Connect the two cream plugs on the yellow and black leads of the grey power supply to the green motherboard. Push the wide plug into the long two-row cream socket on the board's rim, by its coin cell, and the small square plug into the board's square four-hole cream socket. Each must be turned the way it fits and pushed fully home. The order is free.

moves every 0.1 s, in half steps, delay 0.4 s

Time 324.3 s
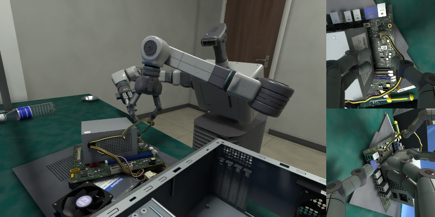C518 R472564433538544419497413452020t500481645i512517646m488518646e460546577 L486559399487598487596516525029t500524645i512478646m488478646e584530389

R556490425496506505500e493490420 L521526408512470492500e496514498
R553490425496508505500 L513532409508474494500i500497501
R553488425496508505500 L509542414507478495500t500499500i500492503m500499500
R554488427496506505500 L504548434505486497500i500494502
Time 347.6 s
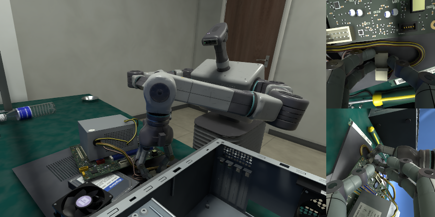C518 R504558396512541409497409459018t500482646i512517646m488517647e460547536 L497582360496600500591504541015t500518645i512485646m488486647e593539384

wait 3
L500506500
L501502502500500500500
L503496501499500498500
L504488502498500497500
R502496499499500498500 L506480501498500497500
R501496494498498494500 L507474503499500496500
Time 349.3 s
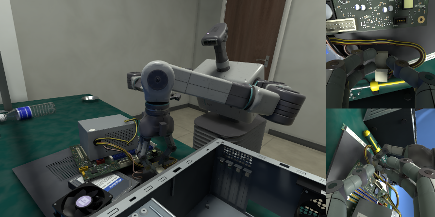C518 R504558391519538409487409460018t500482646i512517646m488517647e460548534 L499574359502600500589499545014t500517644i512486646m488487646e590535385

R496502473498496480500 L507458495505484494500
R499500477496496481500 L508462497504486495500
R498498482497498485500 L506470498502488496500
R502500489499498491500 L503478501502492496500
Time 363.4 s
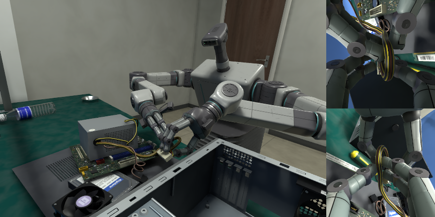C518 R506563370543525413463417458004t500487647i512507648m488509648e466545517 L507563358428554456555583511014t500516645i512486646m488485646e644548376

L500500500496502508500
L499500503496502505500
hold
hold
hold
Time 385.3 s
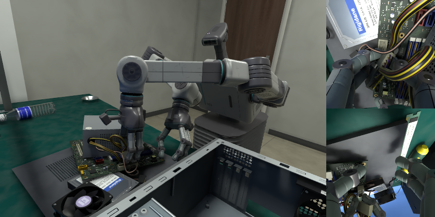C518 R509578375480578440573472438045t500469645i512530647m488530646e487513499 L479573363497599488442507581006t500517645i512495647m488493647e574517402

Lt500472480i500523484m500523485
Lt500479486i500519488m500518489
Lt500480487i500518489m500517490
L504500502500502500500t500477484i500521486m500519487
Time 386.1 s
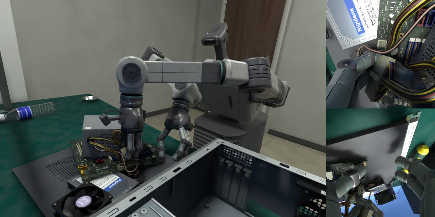C518 R509578375480578440573472438044t500469646i512530647m488530646e487513499 L479574363497599488442508581000t500504640i512504643m488505642e574517402

L517496503506524501500t500507502i500487502m500486503
L516498506501526494500t500522505i500472504m500475504e495504503
L515498507496528491500t500524506i500471504m500469504
L514496510495532489500t500520505m500471503
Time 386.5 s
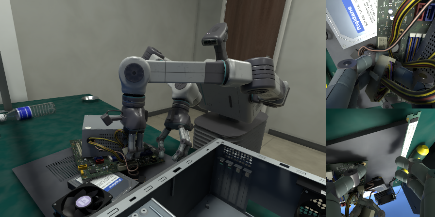C518 R509578375480578440573472438044t500469646i512530647m488530646e487513499 L481573364495600492448505585000t500504640i512504642m488505642e576517399

Rt500497500 L514498510495532489500t500513502m500486501
L512500511492534488500t500509500m500496500
L514498510490534490500i500499500m500502500
Rt500497501 L515498511490534490500
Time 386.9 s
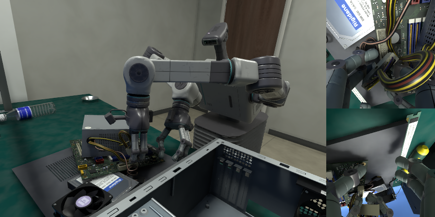C518 R509578375480578441573472438044t500469646i512530647m488530646e487513499 L484573364496600493464505593018t500519644i512483646m488485645e579515398

L516496509489534491500t500501500e506494501
L516498509489536491500t500499500e506492501
L515498507490536492500t500497500
L515496507490532492500t500496500
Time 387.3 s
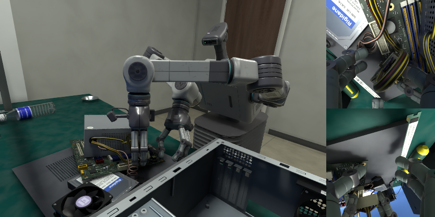C518 R509578375480578440573472438044t500469645i512530647m488530646e487513499 L486573365502599489488511599043t500532646i512473647m488472647e580515397

L515498507490530492500t500496500
L512498506491524494500
L506498505495516496500
L504498502
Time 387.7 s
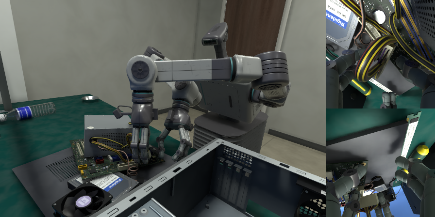C518 R509578375480578440573472438044t500469645i512530647m488530646e487513499 L489572367504598480513519597042t500532646i512473647m488473647e583512396

hold
hold
hold
hold
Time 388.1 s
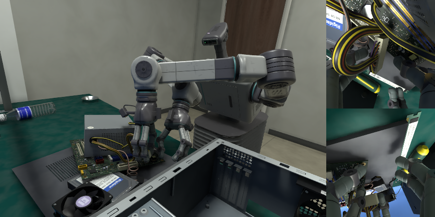C518 R509578375480578440573472438044t500469645i512530647m488530646e487513499 L491572368504596474531524592038t500528646i512473647m488473647e586511395

hold
L501500502
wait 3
L501496502500502500500
L498496501501504502500t500497500i500503500m500503500
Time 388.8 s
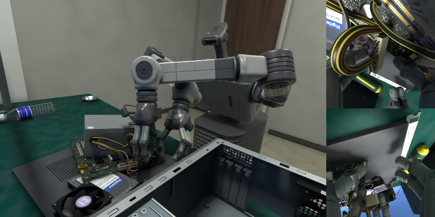C518 R509578375480578440573472438044t500469645i512530647m488530646e487513499 L492572367504596474531524592038t500528646i512473647m488473647e586511395

L496494501503506501500t500492500i500509500m500508500
L494492502504508499500t500496500i500502500m500502500
Rt500497502 L492490503506508501500t500489497i500509498m500509498
L492490503504508502500t500498500i500503500m500502500
L491490501504510502500t500496500i500505500m500504500
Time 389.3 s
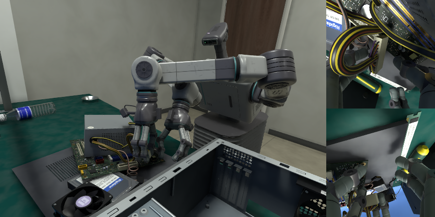C518 R509578375480578440573472438044t500469645i512530647m488530646e487513499 L491572367504597474532523592037t500528646i512474647m488474647e586511395

Rt500496501 L491492501506510501500t500498502i500503501m500503501
L494494502t500493498i500506498m500505499
L497496502503504501500t500478490i500518493m500518493
Rt500496500 Lt500496499i500503499m500503499
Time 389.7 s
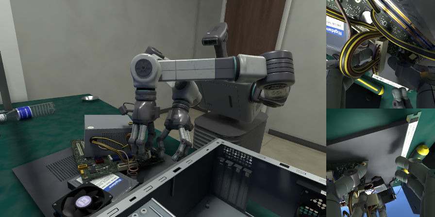C518 R509578375480578440573472438044t500469646i512530647m488530646e487513499 L490571368502597477537521590020t500518644i512481646m488481646e585511395

Lt500505503i500497502m500498502
Lt500507503i500495502m500496502
Lt500506502m500497502
Lt500502500i500499500m500499500
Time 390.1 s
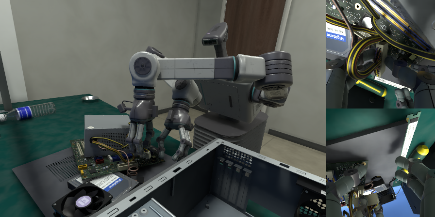C518 R509578375480578440573472438044t500469646i512530647m488530646e487513499 L488570368500598480542518589008t500512643i512488645m488487645e584512395

Lt500499500
hold
L501496502503500498500
L500496500507498495500
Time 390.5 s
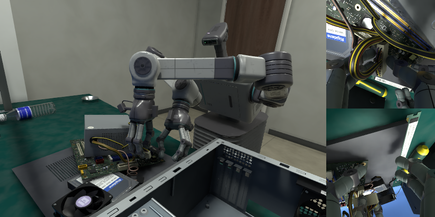C518 R509578375480578440573472438044t500469645i512530647m488530646e487513499 L488570368500598480542518589016t500517646i512484647m488484647e585512395

L500496500513498494500
L499496498517498493500
L499494498519498492500
L499494498520498491500
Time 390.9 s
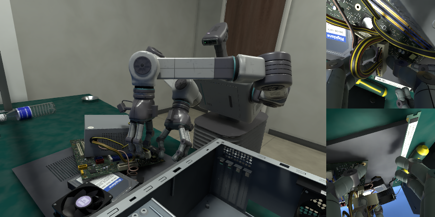C518 R509578375480578440573472438045t500469645i512530647m488530646e487513499 L488570367501598482542516589015t500517646i512484647m488484646e584512395

L499494498520498491500
L499496498520496491500
L501496502516498491500
L505496504509500496500
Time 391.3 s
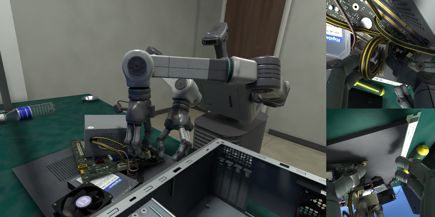C518 R509578375480578440573472438044t500469645i512530647m488530646e487513499 L488569367506600493541503591015t500517646i512484647m488484646e579516398

L506498505503500498500
L509498503e475522524
Le488516511
hold
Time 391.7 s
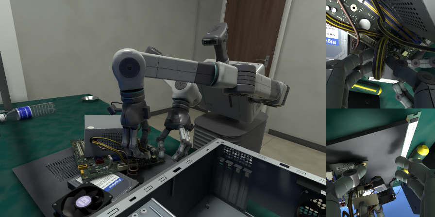C518 R509578375480578440573472438044t500469645i512530647m488530646e487513499 L487569367512599507540488591015t500517646i512484647m488484646e566522408

L511496505
hold
hold
hold
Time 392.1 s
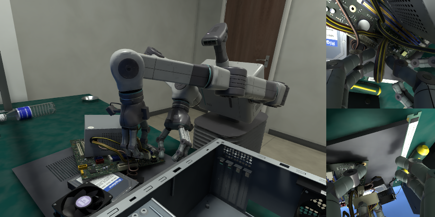C518 R508578375480578440573472438044t500469645i512530647m488530646e487513499 L487569367513599508539487591015t500517646i512484647m488484646e561525413

Rt500495502 L510498508500496500500
L510498510500492500500
L510498510499488498500
Rt500495501 L509500513498484497500e487520506
L507500514499486496500e488528511
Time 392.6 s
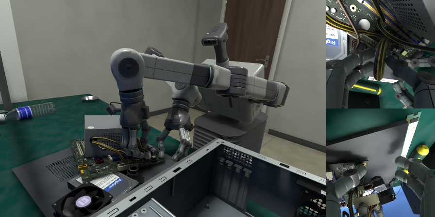C518 R509578375480578440573472438044t500469645i512530647m488530646e487513499 L487569366513599508539488591015t500517646i512484647m488484646e561524413

Re499508496 L510500510501492497500e493520505
Le497512502
hold
hold
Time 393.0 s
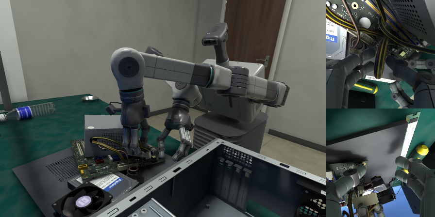C518 R509578375480578440573472438045t500469646i512530647m488530646e487513499 L487568367513599508532488594015t500517646i512484647m488484646e561525413

R501504502496500498500t500493501 L507502507
R501502502494500495500
R499502503493498493500t500493501 Le503506498
R498502504489498491500 L508498509498498501500e509502484
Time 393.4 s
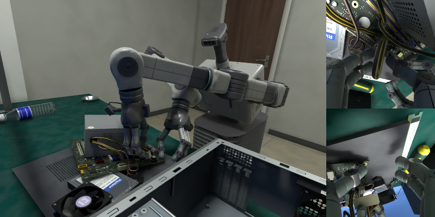C518 R508578375480578441573472438043t500470645i512530647m488530646e487513499 L487568368514599509528487595015t500517646i512484647m488484646e561527413

R498502504487498492500 L511498509497492499500
R498502504487498492500 L511496512499490498500
R498504504490500492500 L511502512498488497500
L506502513498486497500
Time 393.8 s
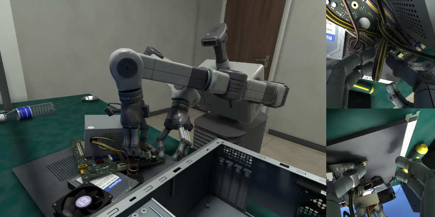C518 R508578375482576438573468439045t500469645i512530647m488530646e485513500 L487569368514599509528487595015t500517646i512484647m488484646e561527413

R499506503498500497500 L508500512498484497500
Rt500495501 L507498514498484497500
L509498513498486497500
L510498510498486497500
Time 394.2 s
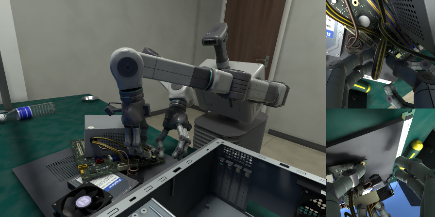C518 R508577376486572432572460443045t500468645i512530647m488530646e482515503 L487568369515598509522488597015t500517646i512484647m488484646e562526411

Rt500496501 L511498509499488498500
L510500510499492498500
hold
R500504500
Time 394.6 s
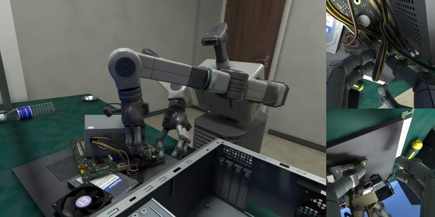C518 R508577376486571431571459443045t500468645i512530647m488530646e481515504 L487568370517598509511489599015t500517646i512484647m488484646e561526413

hold
hold
L509498506
Le503502498
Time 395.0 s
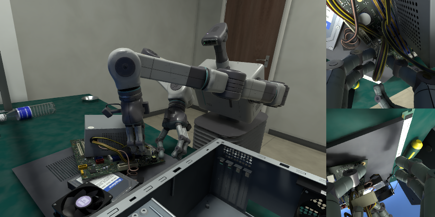C518 R508577376486571431571459443045t500469645i512530647m488530646e481515504 L487568371517598509505490599015t500517646i512484647m488484646e560526415

L510500508501500502500
L513500505502500503500
L513500505503500505500
L513500505503498505500t500496499i500503500m500502500
Lt500494499i500505500m500505500
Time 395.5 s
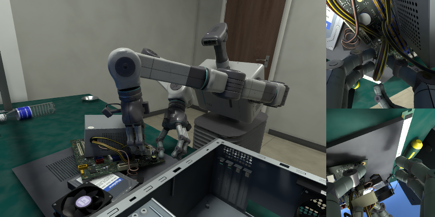C518 R508577376486571431571459443045t500469645i512530647m488530646e481515504 L487568371517598509505490599015t500517646i512484647m488484646e560526415

L508500504503500501500t500494500
Lt500495500i500505500m500501500
Lt500501500i500505500m500499500
Lt500492497i500506498m500507498
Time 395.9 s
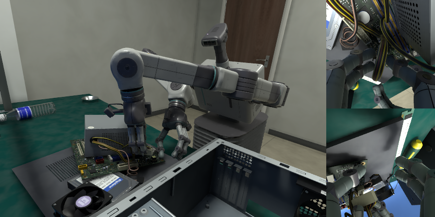C518 R508577376486571431571459443045t500468645i512530647m488530646e481515504 L488568371515598511505489599015t500516646i512485647m488484646e567525406

Lt500477487i500518491m500520491
Rt500497501 Lt500464476i500527484m500530484
Lt500468478i500525485m500526486
Lt500472480i500523487
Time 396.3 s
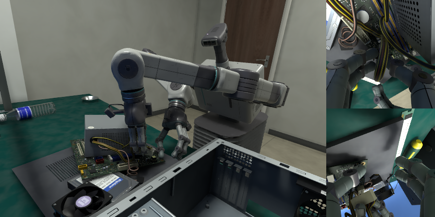C518 R508577376486571431571459443045t500468645i512530647m488530646e481515504 L488569371515598512505487599007t500511646i512489647m488486647e567525406

Lt500472481m500524487
Lt500472481m500525487
Lt500472480i500525486m500525486
hold
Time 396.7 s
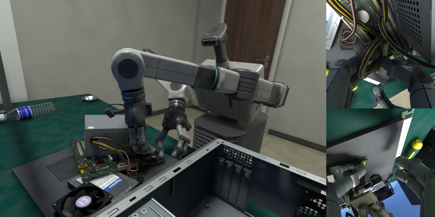C518 R508577376486571431571459443045t500469645i512530647m488530646e481515504 L488568371515598512505487599000t500506643i512492645m488491645e567525406

Lt500473481i500524486
Lt500476484i500521488m500522488
Lt500491494i500508495m500509495
Lt500510501i500493500m500494500
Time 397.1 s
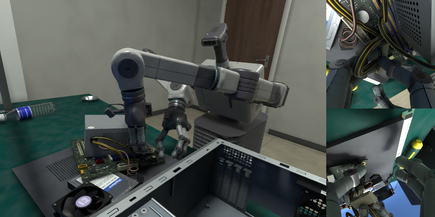C518 R508577376486571431571459443044t500469645i512530647m488530646e481515504 L488568371515598512505487599000t500505643i512492646m488491646e567525406

Lt500517503i500487501m500488501
Rt500496501 Lt500518503i500486501m500487501
Lt500511502i500489501m500488501
Lt500504501i500496501m500492501
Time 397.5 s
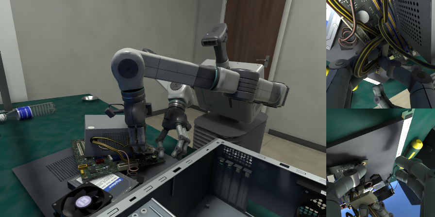C518 R508577376486571431571459443044t500469645i512530647m488530646e481515504 L488568371515598512505487599000t500505643i512492646m488491646e567525406

Lm500497501
Lt500499500i500501500m500502500
L507500503499500503500i500501500
L507500500m500503500
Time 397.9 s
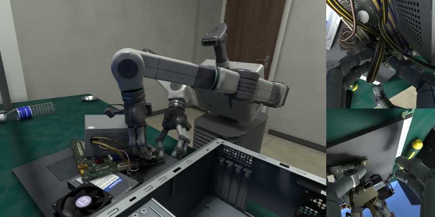C518 R508577376486571431571459443044t500469645i512530647m488530646e481515504 L488569371515598512505487599026t500522645i512479646m488479646e567525406

L507500495499502503500m500502500
L504500495502504503500
L504502495502504503500
L505502497501504504500
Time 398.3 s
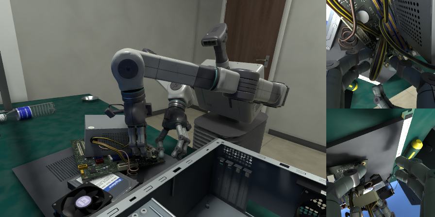C518 R508577376486571431571459443044t500469645i512530647m488530646e481515504 L488569371514598512505487599028t500522646i512478647m488477647e567525405

L506502498
L508500497499502503500
L506500501
L504498502501502502500
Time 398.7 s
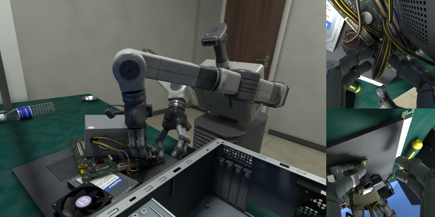C518 R508577376486571431571459443044t500469645i512530647m488530646e481515504 L488569369513598512507487599026t500522646i512479647m488479647e567525405

Rt500495501
hold
L508500504
hold
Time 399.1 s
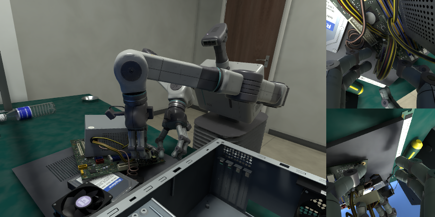C518 R508577376486571431571459443044t500469645i512530647m488530646e481515504 L488570368511599512509487599026t500522646i512479647m488479647e569526403

hold
hold
hold
L505498507500496500500t500497500i500503500m500503500
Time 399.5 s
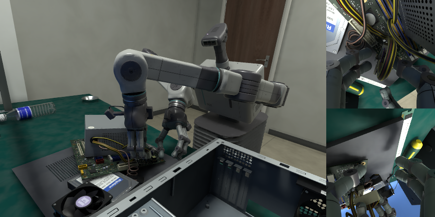C518 R508577376486571431571459443044t500469645i512530647m488530646e481515504 L488570368511599512510486599026t500522646i512479647m488479647e568526404

L505496507502492499500t500495500i500505500m500505500
L506496508503486498500t500495500i500505500m500505500
L507496510505480497500t500496499i500503499m500503499e474506533
L508496512505476497500t500485494i500512496m500512496e474506533
L507494510503476498500t500496499i500503499m500503499e474512533
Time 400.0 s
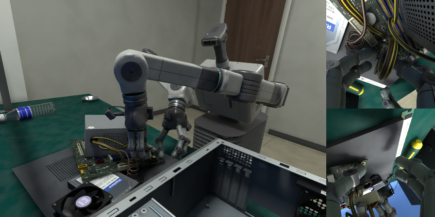C518 R508577376486571431571459443045t500469645i512530647m488530646e481515504 L488570368510599513509486599025t500522646i512479647m488479647e568526404

L509496513503476498500t500490496i500508497m500508497e456516552
Rt500496501 L512500514506476498500t500487494i500509497m500512496e463514545
L511504516505482497500t500489495i500507498m500510497e489512512
L510498508502488499500t500493497i500504499m500507498e511512473
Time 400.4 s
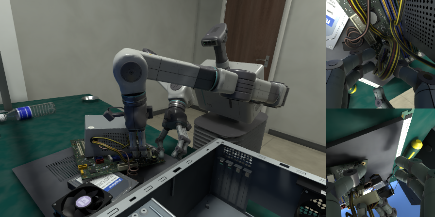C518 R508577376486571431571459443045t500469645i512530647m488530646e481515504 L488569368511598517496483598012t500514644i512486646m488485646e564526408

L511498505502494499500t500495499i500502500m500505499e519512468
Rt500495501 Lt500497499i500500501m500504499e517512471
Lt500498500i500499501m500503500
Lt500499500m500502500
